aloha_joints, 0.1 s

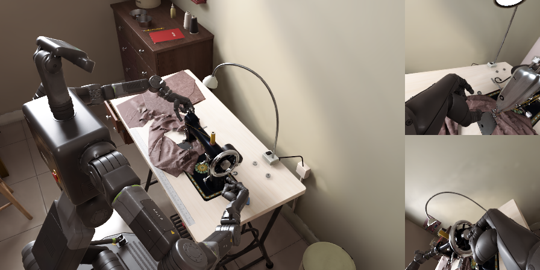R joints -3 80 -38 101 42 40 111, 404 -313 974, 26 97 -1, 97 -26 0, 0, tips 21 44 80, 17 47 124, 6 44 75, -10 40 66, -22 38 60. L joints 47 36 -46 63 104 -53 -7, 569 163 883, -23 -69 -69, -95 32 0, 26, tips 16 -18 124, 15 -75 125, 6 -44 74, -10 -40 66, -21 -39 60. Torso joints 338. Base. Camera -204 -904 1967, 47 57 -67, 77 -63 0
[0.821, 0.624, -0.808, 1.099, 1.817, -0.921, -0.121, 0.27, 0.016, -0.018, 0.124, 0.015, -0.075, 0.125, 0.006, -0.044, 0.074, -0.010, -0.040, 0.066, -0.021, -0.039, 0.060, -0.049, 1.400, -0.657, 1.766, 0.734, 0.696, 1.931, 0.00, 0.021, 0.044, 0.080, 0.017, 0.047, 0.124, 0.006, 0.044, 0.075, -0.010, 0.040, 0.066, -0.022, 0.038, 0.060, 0.338, 0.000, 0.000, 0.000]

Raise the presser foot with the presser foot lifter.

[0.829, 0.635, -0.813, 1.105, 1.811, -0.941, -0.135, 0.27, 0.015, -0.018, 0.124, 0.015, -0.075, 0.125, 0.006, -0.043, 0.074, -0.010, -0.040, 0.066, -0.021, -0.039, 0.060, -0.048, 1.400, -0.657, 1.766, 0.733, 0.695, 1.931, 0.00, 0.021, 0.044, 0.080, 0.017, 0.048, 0.125, 0.006, 0.043, 0.074, -0.010, 0.040, 0.067, -0.022, 0.038, 0.060, 0.338, 0.000, 0.000, 0.000]
